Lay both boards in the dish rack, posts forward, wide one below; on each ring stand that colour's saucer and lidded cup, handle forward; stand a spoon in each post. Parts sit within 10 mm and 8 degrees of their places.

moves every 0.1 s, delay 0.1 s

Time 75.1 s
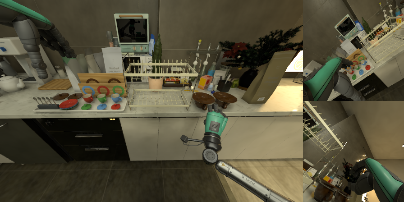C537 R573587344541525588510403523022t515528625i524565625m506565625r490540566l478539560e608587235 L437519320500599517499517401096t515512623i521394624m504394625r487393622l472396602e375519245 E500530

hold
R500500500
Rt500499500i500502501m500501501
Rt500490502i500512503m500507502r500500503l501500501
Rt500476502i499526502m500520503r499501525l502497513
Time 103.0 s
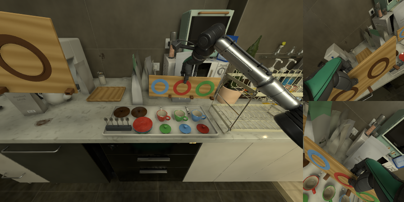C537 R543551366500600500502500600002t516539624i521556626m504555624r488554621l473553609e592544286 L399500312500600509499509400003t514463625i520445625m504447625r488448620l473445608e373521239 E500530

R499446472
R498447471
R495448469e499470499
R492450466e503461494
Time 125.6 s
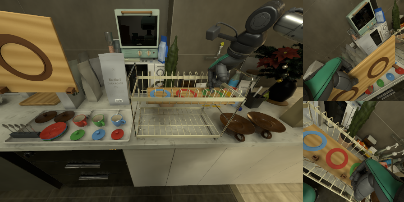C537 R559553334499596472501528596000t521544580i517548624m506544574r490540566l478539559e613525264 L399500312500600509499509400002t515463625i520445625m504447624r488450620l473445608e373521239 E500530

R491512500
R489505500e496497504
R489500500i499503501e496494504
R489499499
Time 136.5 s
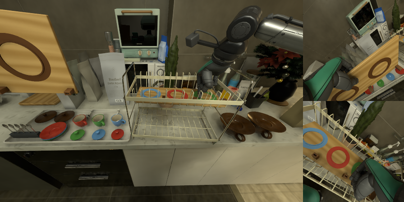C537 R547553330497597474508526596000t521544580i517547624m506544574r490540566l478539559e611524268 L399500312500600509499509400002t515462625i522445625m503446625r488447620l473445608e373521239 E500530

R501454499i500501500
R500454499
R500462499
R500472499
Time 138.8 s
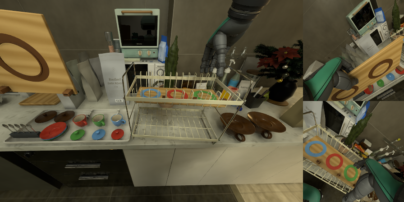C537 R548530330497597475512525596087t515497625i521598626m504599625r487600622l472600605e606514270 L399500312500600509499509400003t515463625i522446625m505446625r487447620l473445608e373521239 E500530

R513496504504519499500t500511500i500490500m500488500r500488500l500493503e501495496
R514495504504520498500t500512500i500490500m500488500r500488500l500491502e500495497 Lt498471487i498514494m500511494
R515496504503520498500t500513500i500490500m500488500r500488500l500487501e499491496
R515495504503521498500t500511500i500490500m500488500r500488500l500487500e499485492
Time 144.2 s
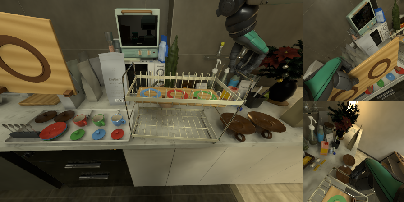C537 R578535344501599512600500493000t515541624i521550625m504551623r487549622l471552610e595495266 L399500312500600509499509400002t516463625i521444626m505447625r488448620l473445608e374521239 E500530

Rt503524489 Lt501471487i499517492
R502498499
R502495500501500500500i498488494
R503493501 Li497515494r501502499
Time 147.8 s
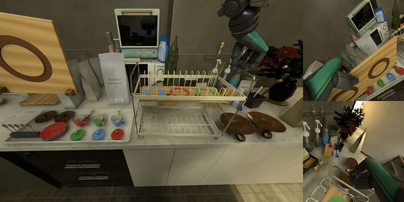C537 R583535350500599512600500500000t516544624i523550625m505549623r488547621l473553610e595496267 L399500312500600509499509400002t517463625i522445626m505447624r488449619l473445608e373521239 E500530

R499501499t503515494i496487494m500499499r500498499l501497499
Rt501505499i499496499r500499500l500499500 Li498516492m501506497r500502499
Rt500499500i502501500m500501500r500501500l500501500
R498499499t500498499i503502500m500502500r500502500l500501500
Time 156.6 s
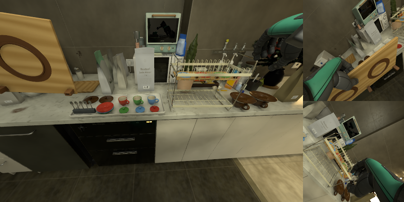C537 R582521325543581541483463591034t515523624i522571626m504571625r487572622l472574609e626528234 L399500312500600509499509400003t515463625i522445625m504447625r488449619l473445608e373521239 E500530

R507512519500501480500
R507512518500501480500
R506512516500501479500
R506513513500501479500
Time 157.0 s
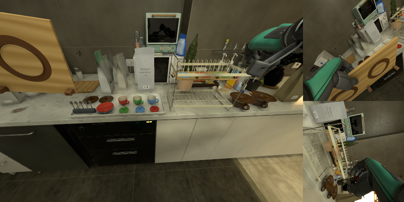C537 R585526332564566539475469592034t515523624i522571626m504571625r487572622l472574609e624526239 L399500312500600509499509400003t515463625i522445625m504447625r488449619l473445608e373521239 E500530

R505513512500501479500
R504513511500501480500
R503513510500501480500
R502514509500502480500
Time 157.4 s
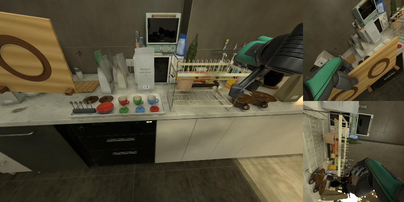C537 R588530337581545538469477592034t515523624i522571626m504571625r487572622l472574609e623525244 L399500312500600509499509400003t515463625i522445625m504447625r488449619l473445608e373521239 E500530

R500515508501502479500
R498514508501501479500
R497515506500501479500 L506499501t502471487r500504498
R496515505500502480500e492497517 L520500504499500500500
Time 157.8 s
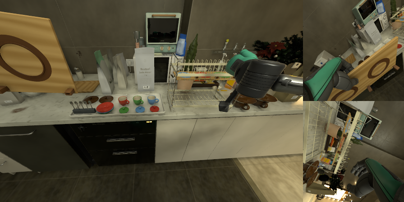C537 R588535341591520537465486593034t515523624i522571626m504571625r487572622l472574609e621525250 L399500312500600509499509400003t515463625i522445625m504447625r488449619l473445608e373521239 E500530

R495515504500502480500e490495518 L533502508498501500500
R493515504501502480500 L541503511498501500500
R492516503501502480500 L542503511498501500500
R490516502501502479500 L543502511498501500500
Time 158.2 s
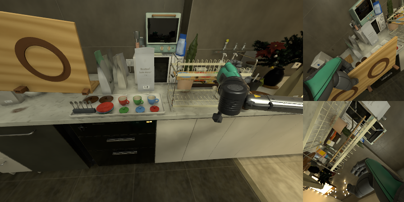C537 R585540342594493534465496594034t515523624i522571626m504571625r487572622l472574609e618524257 L412501315500600506498506400003t515463625i522445625m504447625r488449618l473445608e375518243 E500530

R488516501501503479500e489511523 L543503511498501500500
R486516500501503480500e489519523 L543503511498500500500e512483516
R484517500501503480500e489523521 L543503511498500500500e514482516
R482516499501502480500e488522519 L543502511498501500500e515482517
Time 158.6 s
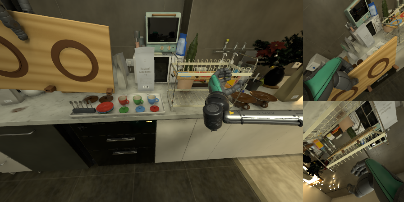C537 R579546343588463530469505595034t515523624i522571626m504571625r487572622l472574609e612530268 L432503320500600503497503400003t515463625i522445625m504447625r488449618l473445608e381509251 E500530

R480518498501503479500e487524519 L543504510498501500500e517485519
R479516497501503480500e487525517 L542503511498501499500e519484520
R477517496501503480500e486526516 L542503511498500499500e521484520
R475517496502502480500e485526514 L542503511498500500500e523485520
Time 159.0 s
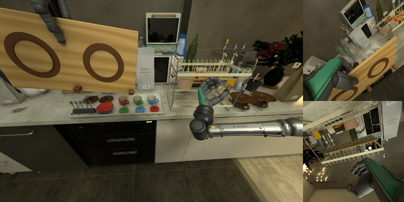C537 R571552342577443527475511596034t515523624i522571626m504571625r487572622l472574609e608537274 L447505324500600500496500400003t515463625i522445625m504447625r488449618l473445608e387505257 E500530

R473517495502503479500e484527513 L543503510498501500500e525485520
R472518494502503479500e485528510 L543502511498501500500i498516493m501508496e526486520
R471517494502503480500e485528508 L543502511498501500500e528487519
R471517494502502480500e486528505 L542503511498501500500e529489519
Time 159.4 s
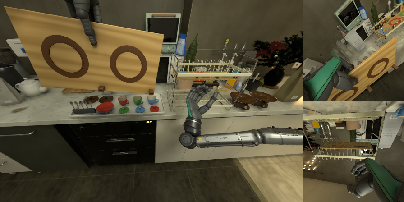C537 R560558340559422522482514597034t515523624i522571626m504571625r487572622l472574609e602548279 L464507328500600497495497400003t515463625i521445625m504447625r488449618l473445608e397499265 E500530

R470517495502503480500e487527503 L542504511e531490518
R471516495502503479500e488526501 L542503511498500499500e532491517
R471517494502503479500e489525499 L543503510498500499500e534492516
R471516494502502479500e491524497 L543503510498501500500e536493515
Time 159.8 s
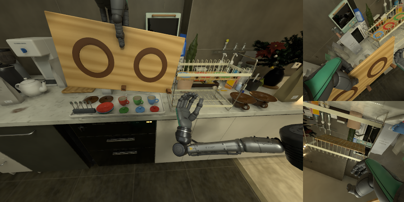C537 R547564337536408518490516598034t515523624i522571626m504571625r487572622l472574609e596559281 L481508333500600493495493400002t515463625i520445625m505447625r488450618l473445608e409494273 E500530

R471516494502502480500e491524495 L543502510498501500500e538494514
R472515495502503481500e493523494 L542503511498501500500e539496513
R476513495501503483500e494519494 L542503511e540498511
R482510496501502487500e496513495 L542503511498501500500e542499510
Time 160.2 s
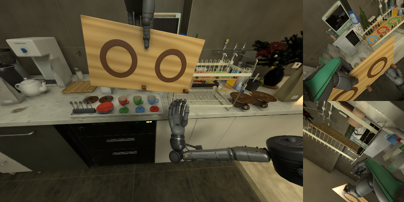C537 R534570335510402514498514599034t515523624i522571626m504571625r487572622l472574609e592569279 L498510337500600490493490401002t515463625i520445625m505447625r488450618l473445608e425492279 E500530

R489506497501501492500e498507496 L543502511e544501508
R495502499500500496500 L543503510498500500500e547503506
L539503509498500500500e546505503
L533502508e541505500
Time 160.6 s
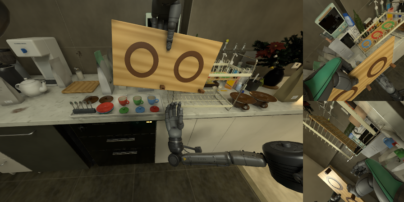C537 R530573334500401514501514599034t515523624i522571626m504571625r487572622l472574609e591573278 L515512341499599487493487401002t515463625i520445625m505447625r488450618l473445608e443492282 E500530

L523501506
hold
R499499499 L501498500500500499500
hold
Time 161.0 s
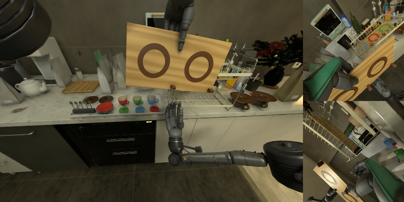C537 R530573334500401514501514599034t515523624i522571626m504571625r487572622l472574609e591573277 L523513343499599486493486401002t515463625i520445625m505447625r488450618l473445608e455494282 E500530

hold
hold
hold
R495484502500497504500
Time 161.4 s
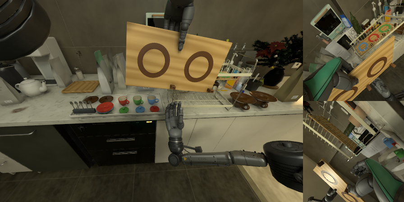C537 R530572334500401514501514599034t515523624i522571626m504571625r487572622l472574609e591573277 L523513343500599486492486401002t515463625i520445625m505447625r488450618l473445608e455494282 E500530

R488467505500494508500
R483452508500492511500
R482449508500492512500e495485511
R490451508500494509500e499482510
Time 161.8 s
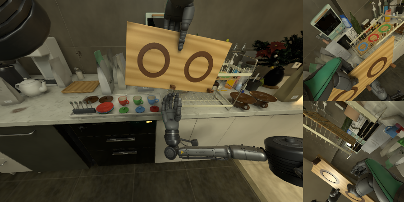C537 R525557337512402515489514599034t515523624i522571626m504571625r487572622l472574609e590568281 L523513343500599486492486401002t515463625i520445625m505447625r488450618l473445608e455494282 E500530

R498458506
R504466505
R504472503 L501498499
R503483502
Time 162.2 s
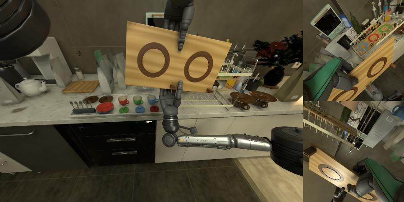C537 R525543340515402515487513598034t515523624i522571626m504571625r487572622l472574609e592563282 L523513343500599486492486401002t515463625i520445625m505447625r488450618l473445608e455494282 E500530

R501493500 Lr501501499
hold
hold
hold
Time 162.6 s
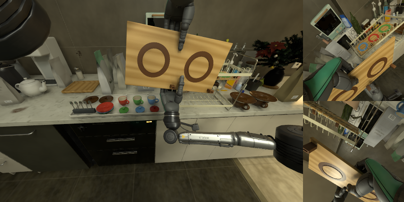C537 R525540340515402515487513598034t515523624i522571626m504571625r487572622l472574609e593562282 L523513343500599486492486401002t515463625i520445625m505447625r489450618l473445608e455494282 E500530

Lr500501500
Rt500503500i499496500m500497500r500497500l500497500
Rt500505500i499494500m500495500r500495500l500495500
Ri500494500m500495500r500495500l500495500
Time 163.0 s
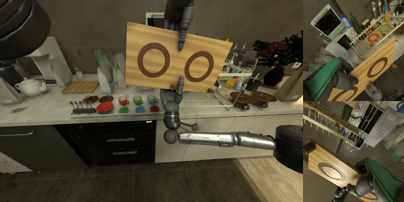C537 R525540340515402515487513598030t515524624i521569626m504570625r487570622l472572609e593562282 L523513343500599486492486401002t515463625i520445625m505447625r489449618l473445608e455494282 E500530

Rt500504500i500494500m500495500r500495500l500495500
Rt500504500i500494500m500495500r500495500l500495500
Ri500494500m500495500r500495500l500495500
Rt500504500i500493500m500495500r500494500l500495500
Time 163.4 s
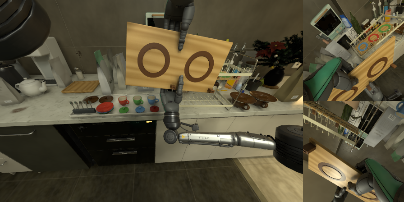C537 R525540340515402515487513598017t515530624i521561626m504563625r487563622l472566609e593562282 L523513343500599486492486401002t515463625i520445625m505447625r489449618l473445608e455494282 E500530

Rt500504500i500493500m500495500r500494500l500495500
Rt500504500i500493499m500495500r500494500l500495500
Rt500504500i500494499m500495500r500494500l500495500
Rt500499500i500498499m500495500r500494500l500495500
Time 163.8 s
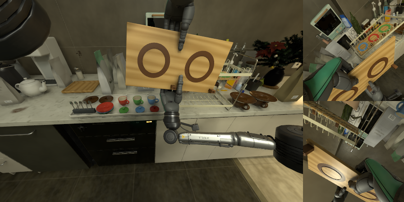C537 R525540340515402515487513598007t515533624i521554626m504557625r487556622l472559609e593562282 L523513343500599486492486401002t515463625i520445625m505447625r489449618l473445608e455494282 E500530

Rm500495500l500494500
Rt501517495i499491497m501497498r501497499l500493500
Rt503533486i499484493m501495496r501496498
Rt505542478i498478489m501492494r501494497
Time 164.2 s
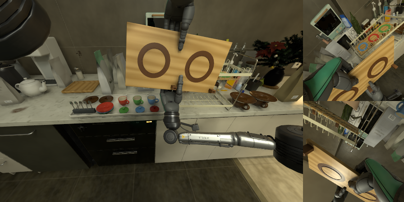C537 R525540340515402515487513598004t516534624i521552626m504553625r487553622l472552610e593562282 L523513343500599486492486401002t515463625i520445625m505447625r489449618l473445608e455494282 E500530

Rt505540478m500491495l501497499
Ri494477488r501495498
Rl502497499 Lt502471487i500518492m500509495r499497502
Ri497475487
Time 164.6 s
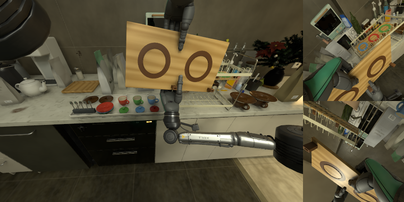C537 R525540340515402515487513598002t516536624i521553626m503552624r488552622l472550609e593562282 L523513343500599486493486401002t516463625i520444625m505448625r489450618l473445608e455494282 E500530

R499499499501499500500
L501499499500501500500i494515494m500507496
L501499499
L500500499t499484495i497508497m500503498
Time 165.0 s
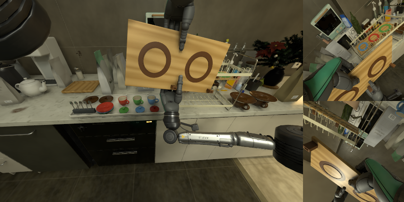C537 R525540340516402515487513598002t516536624i522553626m503552624r488552622l472550609e593562282 L523513343500599486492486401002t518463625i523444626m504449624r488447620l473445608e455494282 E500530

R500499499 Lt502501500i505502499m501501500
Lt502502500i505500499m501500500r500499500l500499500
R500498499500500500500 Lt501502500i502499500m500499500r500498500l500498500
Lt500501500i501499500m500497500r500497500l500497500
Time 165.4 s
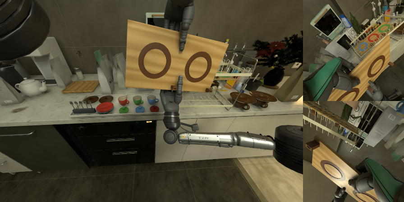C537 R525541340515402515486513598002t516536624i521553626m503552624r488551622l473549609e593562282 L523513343500599486492486401006t519467626i527443625m505449624r488446620l473445608e455494282 E500530

Ri497473486m502492496l500499500 Li501498500m500496500r500496500l500496500
Lt498506499i499492500m500490501r500491501l500492501
Lt496511498i498488499m500485501r500489501l499488501
Lt496508499i496491500r500490501
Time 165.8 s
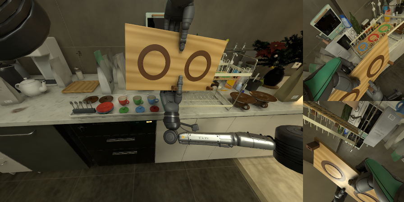C537 R525541340515402515486513598002t516536624i521553626m505552624r488551621l473549609e593562282 L523513343500599486492486401017t518471625i526438626m504441624r488439621l473437609e455494282 E500530

Lt498503500m500493501r500494501l499493500
Li497499500l500497500
Li498500500
Lr500499500
Lt499500500
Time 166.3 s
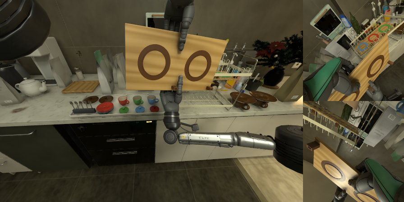C537 R525541340515402515486513598002t516536624i521553626m505552624r488550621l473549609e593562282 L523513343500599486492486401030t516476625i522431625m504431625r488431622l473428609e455494282 E500530

Rt504538479m500493497
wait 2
R498511498 L500484502
R498524496 L498468504
R505533493496501498500e502509494 L487458504
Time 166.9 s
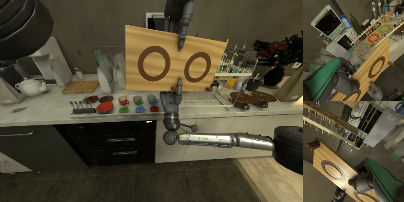C537 R525544340515402515486513598002t516536624i521553626m505552625r488550621l473549609e593562282 L523509344500599486492486401030t515476625i521431625m504431625r488430622l473428609e457494282 E500530

R518532491492502497500i497472485e515504488 L473460501
R532528489487502495500e530497478 L458465498501499500500
R541524488484503493500e540492469 L451475494502499500500
R544519488484503492500e542486464 L449489490504499500500
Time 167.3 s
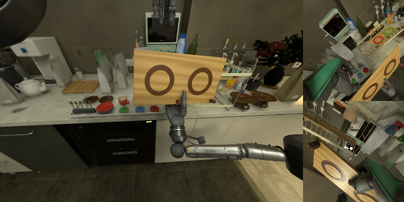C537 R533556336511404527489526596002t516536624i521553626m505552625r488551621l473549609e597565277 L511494344500599487492487401030t515476625i521431625m504431625r488430622l473428609e459490278 E500530

R542517488485503493500e536485465 L452505485505499500500
R541518490485503494500 L451515483505499500500
R543518491483503494500 L450519481505499500500e428507488
R544518494482503495500 L449521480506499501500e432511483
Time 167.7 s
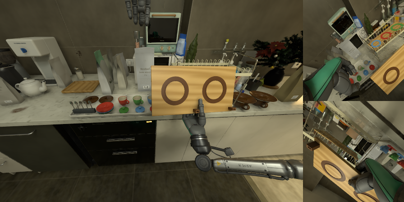C537 R552566332502414551498551586002t516536624i521553626m505552625r488551621l473549609e616557258 L489498339501600495494495400030t515476625i521431625m504431625r488430622l473428609e424489276 E500530

R542517498481502497500 L448521478506499501500e437515479
R539517505481501498500 L448521478506499500500e441521477
R538516511480501499500i497471484m500494497 L447521479506499500500e445524474
R538515512480501500500 L448521480506499500500e450526471
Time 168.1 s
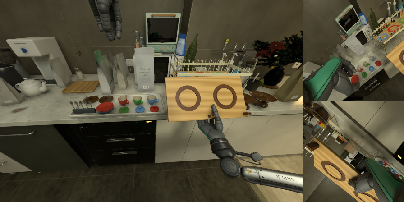C537 R566573334499428570502570572002t516536624i521553626m505552625r488551621l473549609e623551245 L471505332501600503496503400030t515476625i521431625m504431625r488430622l473428609e405494270 E500530

R539515510480501501500 L448521480505499501500
R538515505481500501500 L448520480506499501500
R536515501481500501500 L449520480506499501500
R529518496480500501500 L455518482505499500500
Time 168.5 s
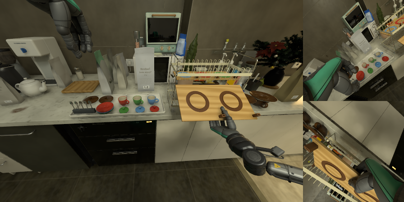C537 R582581338500450587502587550002t516536624i521553626m504552625r488551621l473549609e626544231 L450514325500599513497513401030t515476625i521431625m504431625r488430622l473428609e385507257 E500530

R521520493481501501500 L465513486504499500500
R514519492484501500500 L479508492
R509515495488500500500 L491504497
R505510497492500500500
